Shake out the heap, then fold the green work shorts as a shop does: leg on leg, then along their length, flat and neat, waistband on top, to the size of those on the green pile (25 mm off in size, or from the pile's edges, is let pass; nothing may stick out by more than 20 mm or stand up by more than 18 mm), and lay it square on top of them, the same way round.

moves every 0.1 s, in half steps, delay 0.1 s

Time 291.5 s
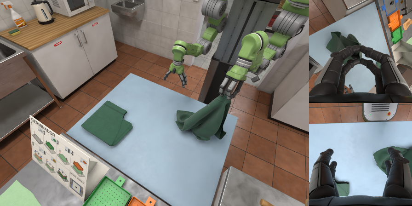C551 R539686454500600500586500448126t518426647i518574647m482574647r482426647e589649506 L589639376474589462419459459000t518504643i518492646m482494645r482505644e649636435

hold
R501500502 Li500537473
Lm500535475
L503500501
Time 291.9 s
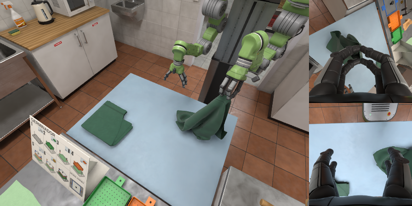C551 R539686455500600500586500448126t518426647i518574647m482574647r482426647e589649506 L588639376474589462419459459000t518506644i518495645m482494645r482506644e648636435

hold
hold
Lr500466476
hold
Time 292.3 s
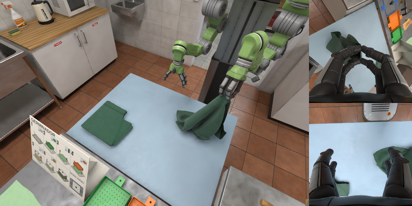C551 R539686454500600500586500448126t518426647i518574647m482574647r482426647e589649506 L589639376474589462419459459000t516506644i518492647m482495644r482506644e648636435

Li500539471
hold
hold
hold
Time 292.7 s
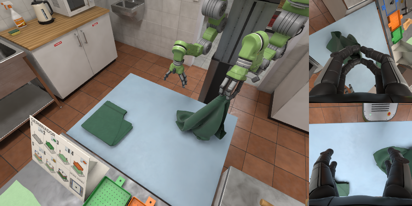C551 R539686454500600500586500448126t518426647i518574647m482574647r482426647e590649506 L589639376474589463419459459000t517506644i518492647m482495645r482506645e648636435

hold
hold
Lm500535474
hold
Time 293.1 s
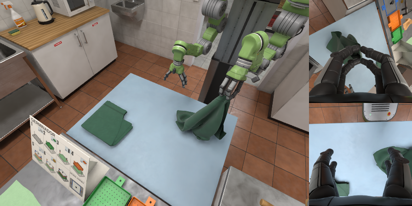C551 R539686454500600500586500448126t518426647i518574647m482574647r482426647e590649506 L589639376474589462419459459000t517506644i518492647m482495645r482506644e649636435

hold
hold
hold
hold
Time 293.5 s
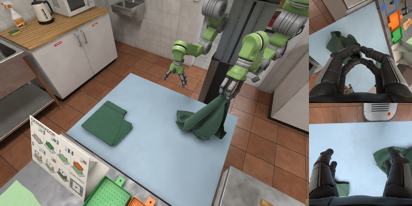C551 R539686454500600500586500448126t518426647i518574647m482574647r482426647e590649506 L589639376474589462419459459000t517506644i518492647m482495645r482506644e649636435

hold
hold
hold
hold
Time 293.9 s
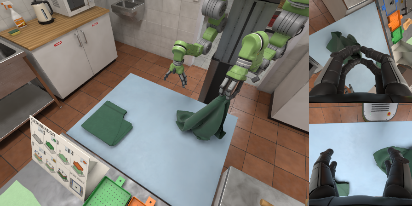C551 R539686454500600500586500448126t518426647i518574647m482574647r482426647e590649506 L589639376474589462419459459000t517506644i518492647m482495645r482506644e649636435

hold
hold
hold
hold
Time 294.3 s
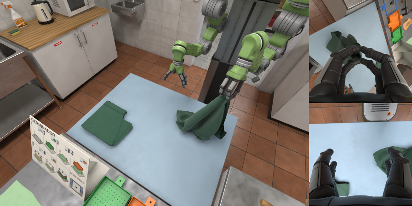C551 R539686454500600500586500448126t518426647i518574647m482574647r482426647e590649506 L589639376474589462419459459000t517506644i518492647m482495645r482506644e649636435

hold
hold
hold
hold
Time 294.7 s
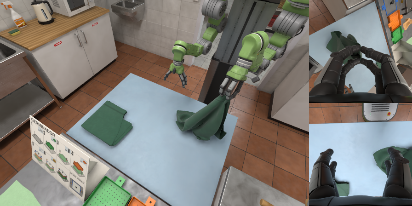C551 R539686454500600500586500448126t518426647i518574647m482574647r482426647e590649506 L589639376474589463419459459000t516506644i518492647m482494645r482505644e649636435

hold
hold
hold
hold
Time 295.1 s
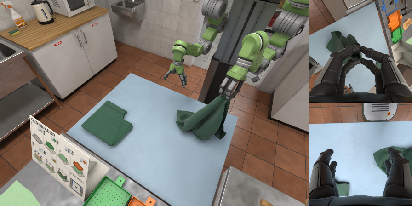C551 R539686454500600500586500448126t518426647i518574647m482574647r482426647e590649506 L589639376474589462419459459000t516506644i518492647m482494645r482505644e648636435

hold
hold
hold
hold
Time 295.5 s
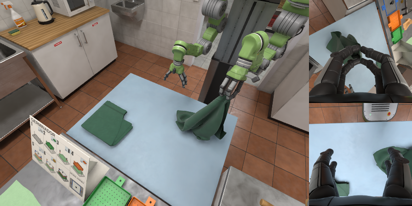C551 R539686454500600500586500448126t518426647i518574647m482574647r482426647e590649506 L589639376474589462419459459000t516506644i518492647m482495645r482506644e648636435

hold
hold
hold
hold
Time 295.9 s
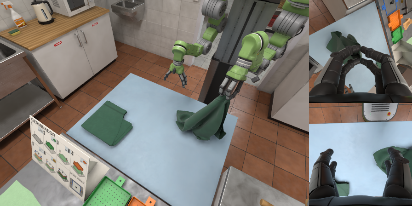C551 R539686454500600500586500448126t518426647i518574647m482574647r482426647e590649506 L589639376474589462419459459000t516506644i518492647m482494645r482505644e648636435

hold
hold
hold
hold
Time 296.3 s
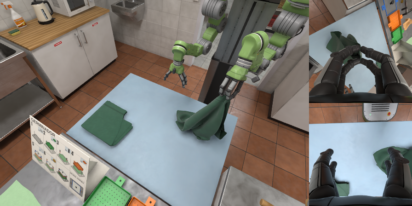C551 R539686454500600500586500448126t518426647i518574647m482574647r482426647e590649506 L589639376474589462419459459000t517506644i518492647m482494645r482506644e649636435

hold
Lt502475485
hold
hold
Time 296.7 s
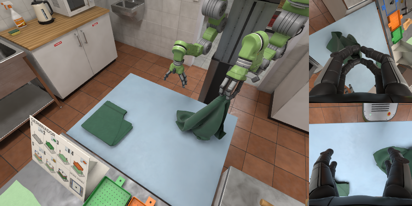C551 R539686454500600500586500448126t518426647i518574647m482574647r482426647e590649506 L589639376474589463419459459000t518505645i518494645m482494645r482506644e649636435

Lm500536474
Lt501475484
Li500535475
Li500535474
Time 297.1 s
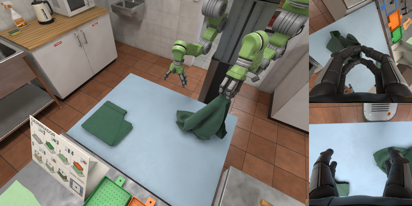C551 R539686454500600500586500448126t518426647i518574647m482574647r482426647e589649506 L588639376474589462419459459000t519506645i518495645m482495645r482506644e649636435

hold
Li500536473
Li500540470
hold
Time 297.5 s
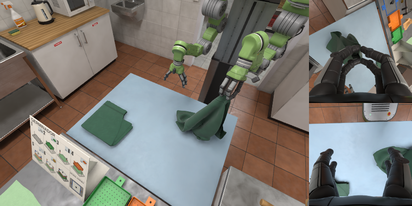C551 R539686454500600500586500448126t518426647i518574647m482574647r482426647e590649506 L589639376474589463419459459000t516506645i518492647m482495645r482506644e649636435

hold
hold
hold
hold
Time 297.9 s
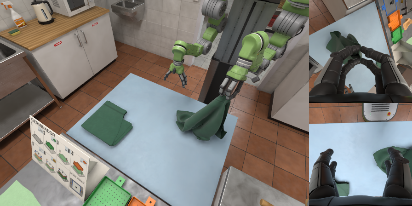C551 R539686454500600500586500448126t518426647i518574647m482574647r482426647e590649506 L589639376474589463419459459000t516506645i518492647m482495645r482506644e649636435

hold
hold
hold
Lr500465475
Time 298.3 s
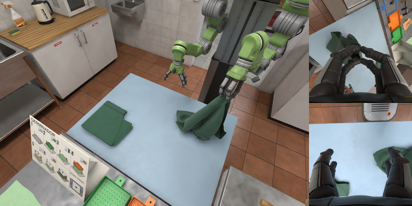C551 R539686454500600500586500448126t518426647i518574647m482574647r482426647e590649506 L589639376474589462419459459000t516506645i518492647m482495645r482506644e649636435

hold
hold
hold
hold
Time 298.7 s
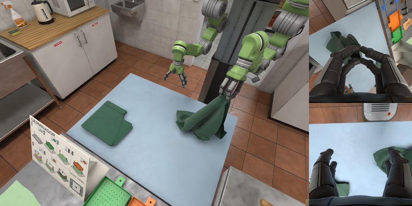C551 R539686454500600500586500448126t518426647i518574647m482574647r482426647e590649506 L589639376474589462419459459000t516506645i518492647m482495645r482506644e649636435

hold
hold
hold
hold
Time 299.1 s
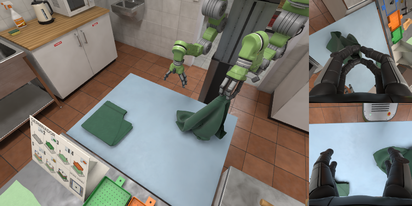C551 R539686454500600500586500448126t518426647i518574647m482574647r482426647e590649506 L589639376474589462419459459000t516506645i518492647m482495645r482506644e649636435

hold
hold
hold
hold
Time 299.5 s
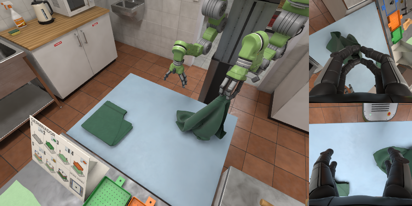C551 R539686454500600500586500448126t518426647i518574647m482574647r482426647e590649506 L589639376474589462419459459000t516506645i518492647m482495645r482506644e649636435

hold
hold
hold
hold
hold
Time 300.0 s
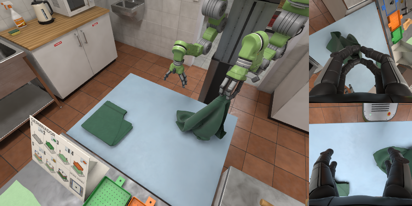C551 R539686454500600500586500448126t518426647i518574647m482574647r482426647e590649506 L589639376474589462419459459000t516506645i518492647m482495645r482506644e648636435

hold
hold
hold
hold
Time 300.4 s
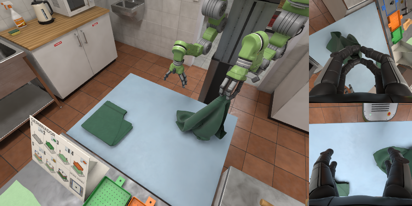C551 R539686454500600500586500448126t518426647i518574647m482574647r482426647e590649506 L589639376474589462419459459000t516506645i518492647m482495645r482506644e648636435

hold
hold
hold
hold
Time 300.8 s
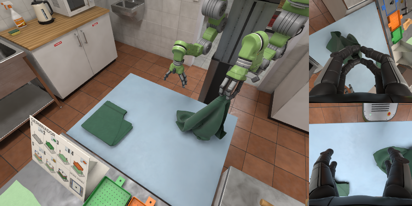C551 R539686454500600500586500448126t518426647i518574647m482574647r482426647e590649506 L589639376474589462419459459000t516506645i518492647m482495645r482505644e649636435

hold
hold
hold
Li500539471
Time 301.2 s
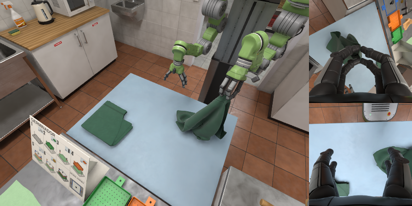C551 R539686454500600500586500448126t518426647i518574647m482574647r482426647e590649506 L588639376474589462419459459000t518505644i518494645m482494645r482506644e648636435

Li500537473
hold
hold
hold
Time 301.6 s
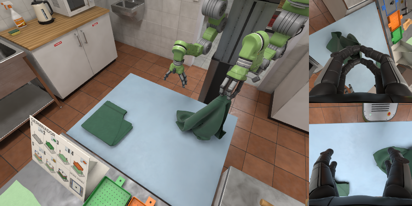C551 R539686454500600500586500448126t518426647i518574647m482574647r482426647e589649506 L589639376474589463419459458000t518506645i518496645m482494645r482506644e648636435

hold
hold
Lm500537473r500467476
hold
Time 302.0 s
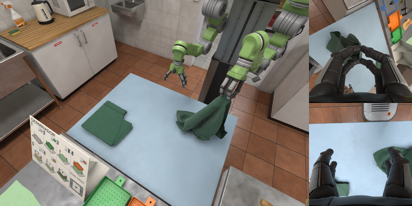C551 R539686454500600500586500448126t518426647i518574647m482574647r482426647e590650506 L589640376474589462419459459000t518506645i518495645m482493646r482504643e649637435

hold
L503498501500500500500r500468477
hold
Li500538471
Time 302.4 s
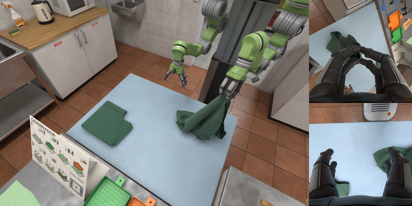C551 R539686454500600500586500448126t518426647i518574647m482574647r482426647e590649506 L588639376474588461419459459000t517504644i518493646m482492646r482504643e648636435

Lt501478486m500539472
Lt501474484
Lt500478486
hold
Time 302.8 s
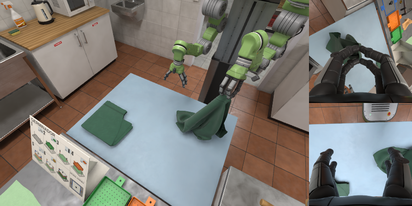C551 R539686454500600500586500448126t518426647i518574647m482574647r482426647e589650506 L588639376475589462419459459000t517502643i518491647m482493646r482504643e648636435

L505496501
hold
L505488504496496505500
L501478502492492510500
